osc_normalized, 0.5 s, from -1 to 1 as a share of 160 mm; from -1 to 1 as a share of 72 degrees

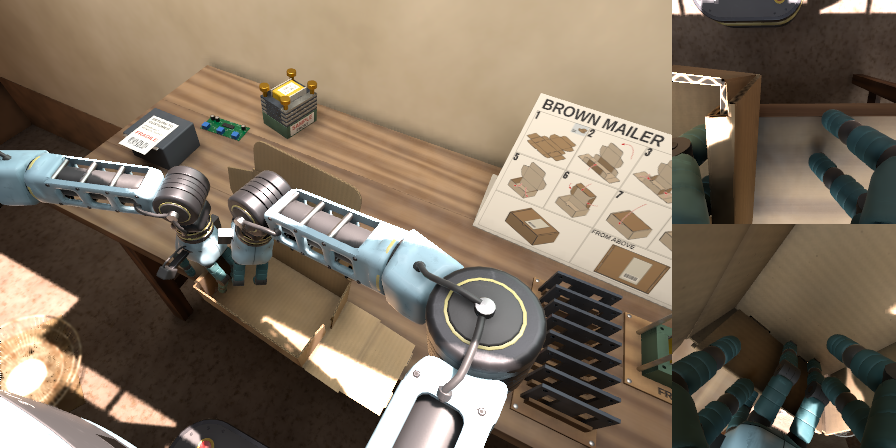R 430 66 917, 5 30 -95, -81 -55 -21, 62, tips 18 -39 131, 19 39 131, -19 38 131, -19 -32 129. L 400 137 859, -3 0 -100, 2 100 0, 57, tips 20 35 130, 19 -38 133, -19 -39 132, -19 28 131. Base. Camera 172 -205 1512, 55 22 -81, 43 -90 5

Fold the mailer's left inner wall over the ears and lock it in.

[-0.005, -0.004, -0.043, 0.000, 0.000, 0.000, -0.11, 0.000, 0.000, 0.000, 0.000, 0.000, 0.000, 0.000, 0.000, 0.000, 0.000, -0.035, -0.001, -0.005, -0.001, 0.003, 0.000, 0.000, 0.000, -0.04, 0.000, 0.000, 0.000, 0.000, 0.000, 0.000, 0.000, 0.000, 0.000, 0.000, 0.000, 0.000, 0.000, 0.000, 0.000]
